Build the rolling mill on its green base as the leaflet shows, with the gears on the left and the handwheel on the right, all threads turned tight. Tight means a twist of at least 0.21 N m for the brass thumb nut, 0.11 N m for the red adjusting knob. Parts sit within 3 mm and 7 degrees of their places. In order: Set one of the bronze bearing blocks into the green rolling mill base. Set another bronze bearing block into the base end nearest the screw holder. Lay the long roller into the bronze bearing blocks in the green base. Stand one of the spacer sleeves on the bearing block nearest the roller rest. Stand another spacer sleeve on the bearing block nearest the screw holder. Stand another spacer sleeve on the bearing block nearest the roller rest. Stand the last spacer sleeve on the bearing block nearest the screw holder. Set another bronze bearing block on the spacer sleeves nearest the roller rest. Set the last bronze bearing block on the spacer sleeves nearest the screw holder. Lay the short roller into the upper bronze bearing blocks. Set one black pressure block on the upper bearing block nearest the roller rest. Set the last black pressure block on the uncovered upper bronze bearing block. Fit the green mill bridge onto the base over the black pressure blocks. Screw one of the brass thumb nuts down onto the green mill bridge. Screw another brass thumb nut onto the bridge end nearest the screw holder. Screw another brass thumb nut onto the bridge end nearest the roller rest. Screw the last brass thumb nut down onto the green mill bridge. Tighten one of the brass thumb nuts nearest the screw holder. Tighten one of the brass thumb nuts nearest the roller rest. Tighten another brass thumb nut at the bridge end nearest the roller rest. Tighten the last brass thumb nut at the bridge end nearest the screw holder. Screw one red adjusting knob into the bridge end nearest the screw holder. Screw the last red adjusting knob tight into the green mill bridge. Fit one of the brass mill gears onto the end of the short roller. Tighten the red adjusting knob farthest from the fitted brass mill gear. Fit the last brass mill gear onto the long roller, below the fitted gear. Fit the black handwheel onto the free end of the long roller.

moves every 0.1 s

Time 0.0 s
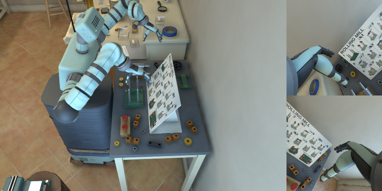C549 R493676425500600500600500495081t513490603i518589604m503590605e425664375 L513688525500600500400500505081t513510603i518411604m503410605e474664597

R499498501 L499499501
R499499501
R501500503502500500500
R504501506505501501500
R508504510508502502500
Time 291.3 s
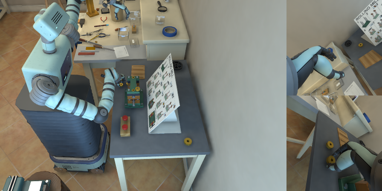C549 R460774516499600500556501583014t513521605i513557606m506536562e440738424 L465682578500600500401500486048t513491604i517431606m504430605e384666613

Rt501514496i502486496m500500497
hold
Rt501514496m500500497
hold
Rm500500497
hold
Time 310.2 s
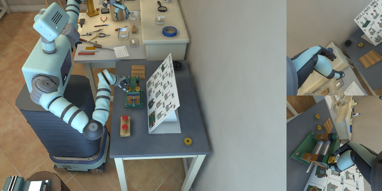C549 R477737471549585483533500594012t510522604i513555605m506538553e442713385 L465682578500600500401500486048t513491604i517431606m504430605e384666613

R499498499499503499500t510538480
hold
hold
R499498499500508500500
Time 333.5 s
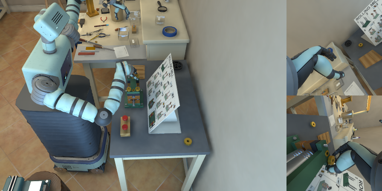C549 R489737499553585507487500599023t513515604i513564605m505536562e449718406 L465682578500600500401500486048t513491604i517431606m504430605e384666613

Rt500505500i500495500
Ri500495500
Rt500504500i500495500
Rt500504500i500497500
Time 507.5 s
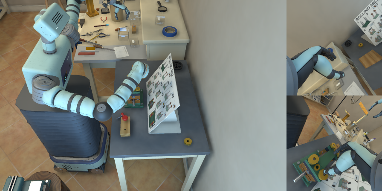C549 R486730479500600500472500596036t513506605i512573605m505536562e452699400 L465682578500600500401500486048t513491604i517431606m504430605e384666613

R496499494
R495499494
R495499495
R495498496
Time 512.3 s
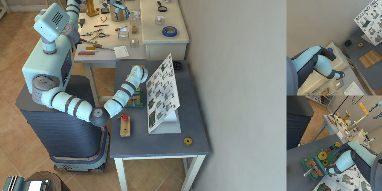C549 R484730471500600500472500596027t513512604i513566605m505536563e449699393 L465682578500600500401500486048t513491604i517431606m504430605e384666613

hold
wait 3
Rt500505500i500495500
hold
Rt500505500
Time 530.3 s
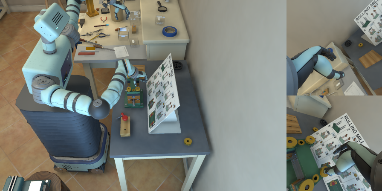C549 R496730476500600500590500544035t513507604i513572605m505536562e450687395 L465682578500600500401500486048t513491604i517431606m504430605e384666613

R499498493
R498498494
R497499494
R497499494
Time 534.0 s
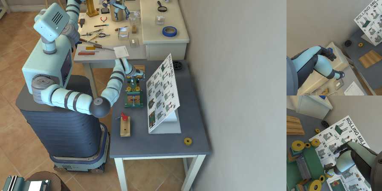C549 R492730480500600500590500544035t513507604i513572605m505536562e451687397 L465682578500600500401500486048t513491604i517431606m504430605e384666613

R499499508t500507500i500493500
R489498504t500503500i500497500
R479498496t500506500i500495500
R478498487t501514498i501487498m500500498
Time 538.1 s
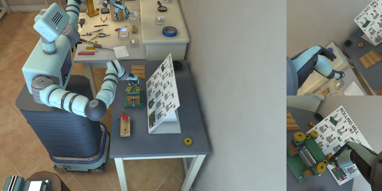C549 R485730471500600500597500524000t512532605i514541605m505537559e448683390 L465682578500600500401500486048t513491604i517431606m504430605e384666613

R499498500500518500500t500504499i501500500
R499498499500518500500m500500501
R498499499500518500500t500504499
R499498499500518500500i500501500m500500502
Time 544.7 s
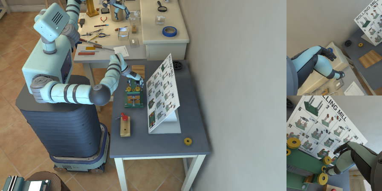C549 R489730472500600500597500476036t513506605i513573605m505537563e452674404 L465682578500600500401500486048t513491604i517431606m504430605e384666613

R503499502
R503499502
R503498502
R504498501
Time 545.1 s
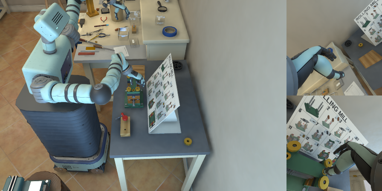C549 R491730473500600500597500476036t513506605i513573605m505537563e453675406 L465682578500600500401500486048t513491604i517431606m504430605e384666613

R505498500
R505499499
R504499498
R503498497
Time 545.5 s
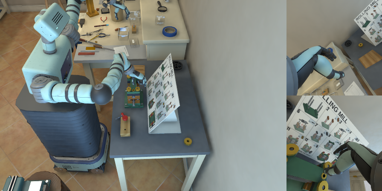C549 R494730473500600500597500476036t513506605i513573605m505537563e453676406 L465682578500600500401500486048t513491604i517431606m504430605e384666613

R503498496500500500500
R504499496
R503499496
R502498495
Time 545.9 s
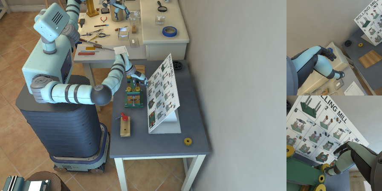C549 R496730472500600500597500476036t513506605i513573605m505537563e453676405 L465682578500600500401500486048t513491604i517431606m504430605e384666613

R502498494
R501499494
R499499494
R499498494
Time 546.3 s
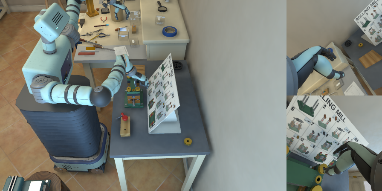C549 R497730470500600500597500476036t513506605i513573605m505537563e452677403 L465682578500600500401500486048t513491604i517431606m504430605e384666613

R499498494
R498498494
R496499494
R496499494
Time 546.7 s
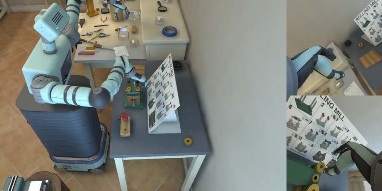C549 R496730467500600500597500476036t513506605i513573605m505537563e452677401 L465682578500600500401500486048t513491604i517431606m504430605e384666613

R496498494
R495498495
R494499496
R494499497
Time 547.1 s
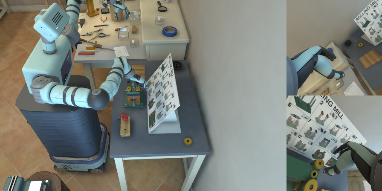C549 R494730466500600500597500476036t513506605i513573605m505537563e451676399 L465682578500600500401500486048t513491604i517431606m504430605e384666613

R494498498
R493498499
R493498499
R494498499
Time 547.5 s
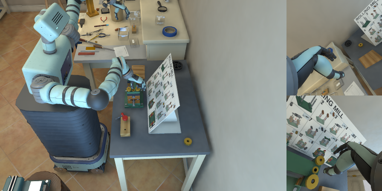C549 R492730465500600500597500476036t513506605i513573605m505537563e451675398 L465682578500600500401500486048t513491604i517431606m504430605e384666613

R494499501
R494499502
R494499502
R495499502
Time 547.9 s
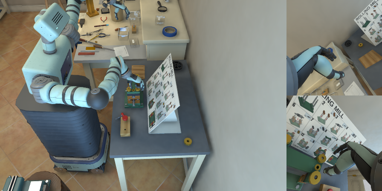C549 R490730466500600500597500476036t513506605i513573605m505537563e451675399 L465682578500600500401500486048t513491604i517431606m504430605e384666613

R496498503
R496498504
R497499504
R498499505
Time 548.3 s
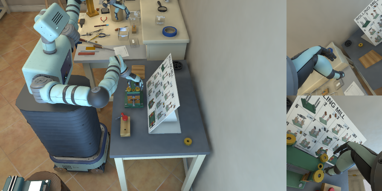C549 R489730468500600500597500476036t513506605i513573605m505537563e451674401 L465682578500600500401500486048t513491604i517431606m504430605e384666613

R498498505
R499498504
R500499504
R501499504
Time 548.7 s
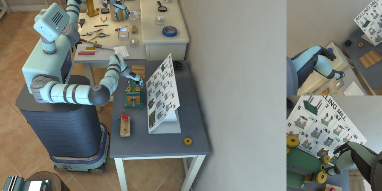C549 R489730471500600500597500476036t513506605i513573605m505537563e452674403 L465682578500600500401500486048t513491604i517431606m504430605e384666613

R502498504
R502498503
R503499503
R503499502
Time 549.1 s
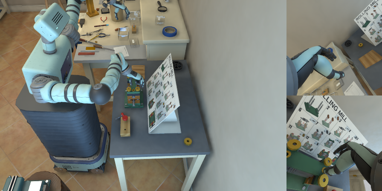C549 R490730472500600500597500476036t513506605i513573605m505537563e453674405 L465682578500600500401500486048t513491604i517431606m504430605e384666613

R503498501
R504498500
R505499500
R505499499
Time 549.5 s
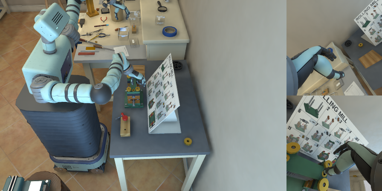C549 R493730473500600500597500476036t513506605i513573605m505537563e453675406 L465682578500600500401500486048t513491604i517431606m504430605e384666613

R504498498
R503498497
R503498497
R503498497
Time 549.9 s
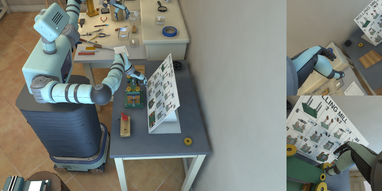C549 R495730473500600500597500476036t513506605i513573605m505537563e453676406 L465682578500600500401500486048t513491604i517431606m504430605e384666613

hold
R500499499
R499499499
hold
hold
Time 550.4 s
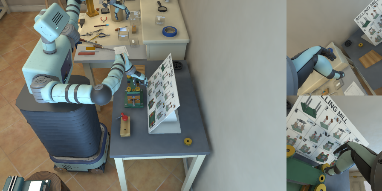C549 R495730472500600500597500476036t513506605i513573605m505537563e453676406 L465682578500600500401500486048t513491604i517431606m504430605e384666613

R503498502t500501500i500499500
R505498505t500505500i500495500
R495499509
R482499510i500495500
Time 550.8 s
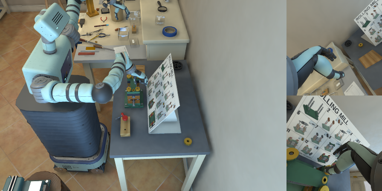C549 R496730475500600500597500476031t513510605i513569605m505537563e454676408 L465682578500600500401500486048t513491604i517431606m504430605e384666613

R476498504t500502500i500497500
R475498497500498500500t501510499i501489499m500500498
R482499492500487500500t500501500i500497500m500500499
R490499488500475501500i500502500m499500500
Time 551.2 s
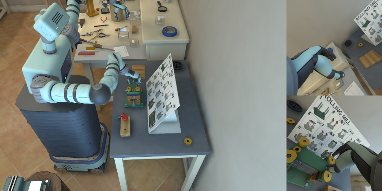C549 R486730474500600500600500490022t513515604i513562605m505537562e452675405 L465682578500600500401500486048t513491604i517431606m504430605e384666613

R494500487500471501500m500500501
R494500488500472500500
R496499493500483500500
Ri500501500
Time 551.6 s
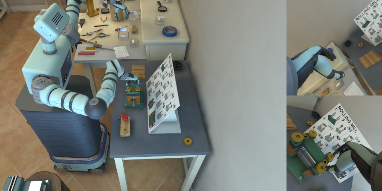C549 R485730470500600500598500522027t513512605i513566605m505537562e449681392 L465682577500600500401500486048t513491604i517431606m504430605e384666613

R499498500500499500500
hold
hold
hold
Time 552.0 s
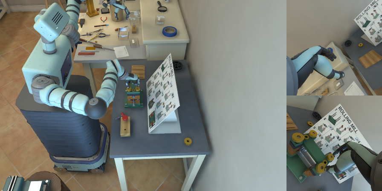C549 R485730471500600500597500523027t513512605i513566605m505537562e448682391 L465682578500600500401500486048t513491604i517431606m504430605e384666613

hold
R498499499
R498499499
hold
hold
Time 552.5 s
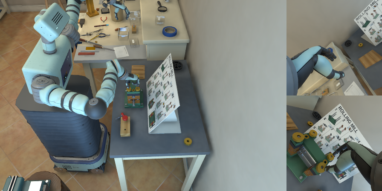C549 R484730471500600500597500523027t513512605i513566605m505537562e448682391 L465682578500600500401500486048t513491604i517431606m504430605e384666613

Rt500503500i500497500
Rt500505500i500495500
Rt500505500
Rt500505500i500495500
Rt500505500i500496500
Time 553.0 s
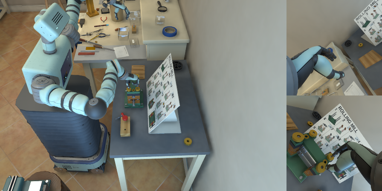C549 R484730471500600500597500523020t513516605i513562605m505537562e448682391 L465682578500600500401500486048t513491604i517431606m504430605e384666613

Rt500505500i500496500
Rt500505500i500496500
Rt500505500i500496500
Rt500505500i500496500
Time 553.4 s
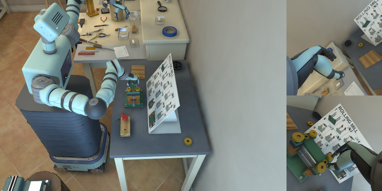C549 R484730471500600500597500523011t513523605i513557605m505537562e448682391 L465682578500600500401500486048t513491604i517431606m504430605e384666613

Rt500505500i500496500
Rt500505500i500495500
Rt499505500i500495500
Rt499506500i500495500
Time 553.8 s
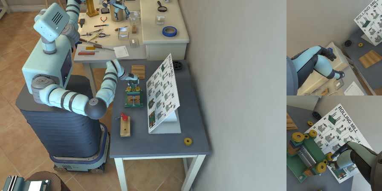C549 R484730471500600500597500523004t513528605i513552605m505537562e448682391 L465682578500600500401500486048t513491604i517431606m504430605e384666613

Rt500506500i501495500
Rt500506499i500495500
Rt500505500i500495500
Rt500502500i501495500
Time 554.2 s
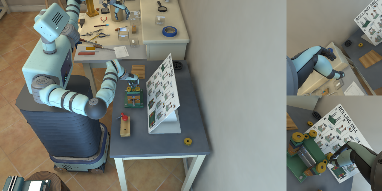C549 R484730471500600500597500523000t513535605i513546606m505537562e448682391 L465682578500600500401500486048t513491604i517431606m504430605e384666613

Rt501507497i502492497m500500499
Rt501513495i502487495m500500497
Ri502488495
Rt501503499i499500500m500500497
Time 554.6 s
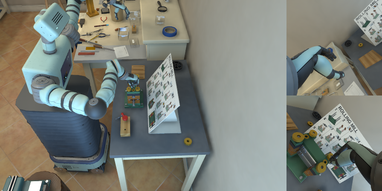C549 R484730471500600500597500523000t511535605i514541605m505537560e448682391 L465682578500600500401500486048t513491604i517431606m504430605e384666613

Rt501503499i501500500
Rt501505498i500496498
R499499499500502500500i501495498
R499498499500508500500m500500499
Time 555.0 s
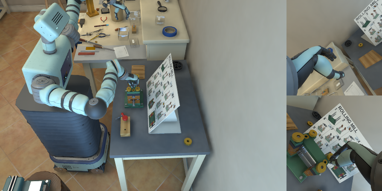C549 R484730471500600500598500522000t512535604i514544605m505537558e448681391 L465682578500600500401500486048t513491604i517431606m504430605e384666613

R499498499500514500500
R498499499500517500500e505495513
R498499499500518500500
R499498499500518499500
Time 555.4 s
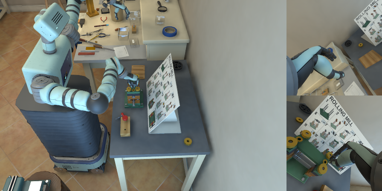C549 R484730470500600500600500497000t512535604i514544605m505537558e450678397 L465682578500600500401500486048t513491604i517431606m504430605e384666613

R499498499500518499500i501496499
R499498499500518500500t501504499
R499498499500518500500
R499498499500518500500t501504498
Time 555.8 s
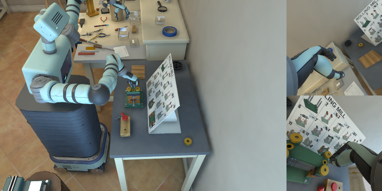C549 R484730470500600500596500473000t512535604i515544606m505537557e452672404 L465682578500600500401500486048t513491604i517431606m504430605e384666613

R499498499500517500500
R499498499500510500500
hold
Rt500503499
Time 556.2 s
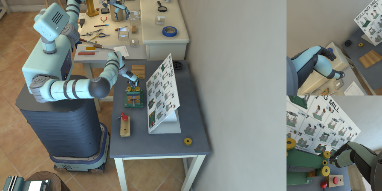C549 R485730470500600500589500455000t512535604i515544606m505537557e452669409 L465682578500600500401500486048t513491604i517431606m504430605e384666613

hold
Ri501497499
Rt501496500i500504500m500500501
Rt500484501i498516502m500500503
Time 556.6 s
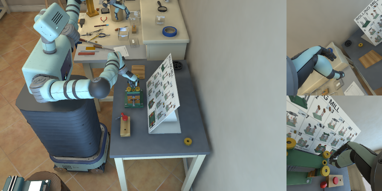C549 R484730470500600500589500455000t512533604i515546606m505537558e452669409 L465682578500600500401500486048t513491604i517431606m504430605e384666613

Rt500476500i498524500m500500505
hold
hold
hold
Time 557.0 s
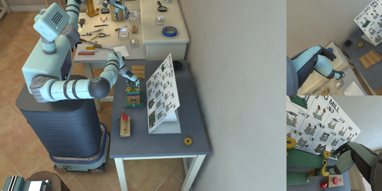C549 R484730470500600500589500455028t512512604i513567606m505537562e452669409 L465682578500600500401500486048t513491604i517431606m504430605e384666613

Rt501499500
Ri499500500
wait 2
R512499503t500497501i500503500
R524498506t500495501i500505500
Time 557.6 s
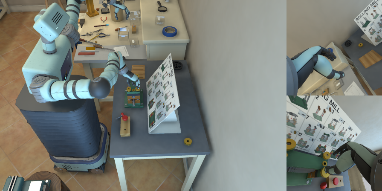C549 R487730471500600500589500455030t513510604i512568606m505537563e452670410 L465682578500600500401500486048t513491604i517431606m504430605e384666613

R525498499t500496500
R519498492
R510498492
hold
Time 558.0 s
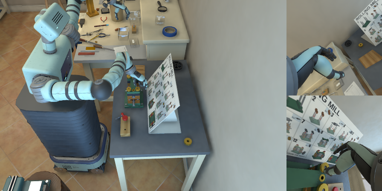C549 R496730470500600500589500455036t512507604i512573606m505537563e453672409 L465682578500600500401500486048t513491604i517431606m504430605e384666613

hold
hold
hold
hold
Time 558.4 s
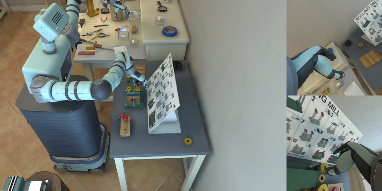C549 R495730470500600500589500455036t512506604i512573606m505537563e453672409 L465682578500600500401500486048t513491604i517431606m504430605e384666613

R499499497
R500499495
R500498494
R500498494
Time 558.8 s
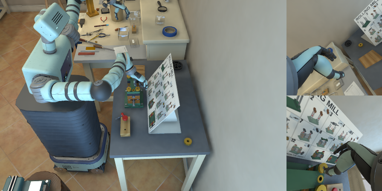C549 R496730468500600500589500455036t512506604i512573606m505537563e453673408 L465682578500600500401500486048t513491604i517431606m504430605e384666613

R499499494
R498499494
R498498494
R497498494
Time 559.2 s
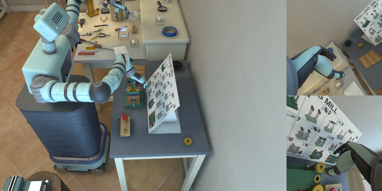C549 R496730466500600500589500455036t512506604i512573606m505537563e452673406 L465682578500600500401500486048t513491604i517431606m504430605e384666613

R496498494
R495499495
R495499495
R495498496
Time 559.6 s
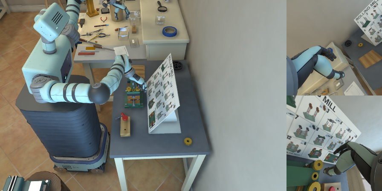C549 R494730464500600500589500455036t512506604i512573606m505537563e452672404 L465682578500600500401500486048t513491604i517431606m504430605e384666613

R494498497
R493499497
R493499498e500503498
R494498499
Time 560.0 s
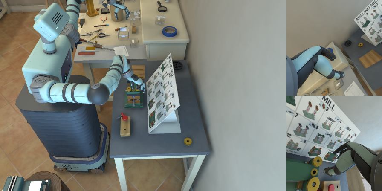C549 R492730463500600500589500455036t512506604i512573606m505537563e451672402 L465682578500600500401500486048t513491604i517431606m504430605e384666613

R494498500
R493499501
R494499502
R495499503
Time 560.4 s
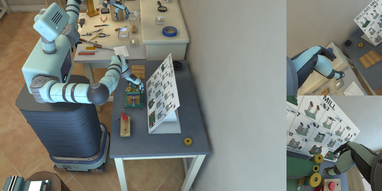C549 R490730464500600500589500455036t512506604i512573606m505537563e451671403 L465682578500600500401500486048t513491604i517431606m504430605e384666613

R495499503
R495498503
R496498503
R497498504
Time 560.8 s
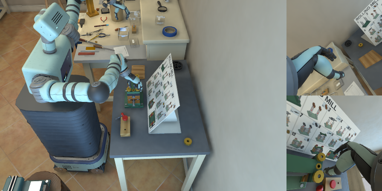C549 R488730466500600500589500455036t512506604i512573606m505537563e451670404 L465682578500600500401500486048t513491604i517431606m504430605e384666613

R498498505
R499499505
R500499504
R500498504
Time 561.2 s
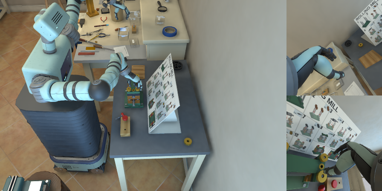C549 R488730468500600500589500455036t512506604i512573606m505537563e452670407 L465682578500600500401500486048t513491604i517431606m504430605e384666613

R501498504
R502499504
R502499504
R503498503
